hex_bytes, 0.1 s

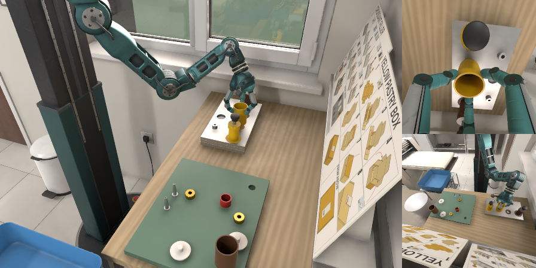R 151 676 1035, 0 100 0, -71 0 70, 50, tips 0 -32 151, 29 17 151, -30 17 151. Base. Camera 810, 0 61 79, 100 1 0

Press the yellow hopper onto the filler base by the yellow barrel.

7FC7FC7FA800800800C208007508548CC87388773387A883800800800
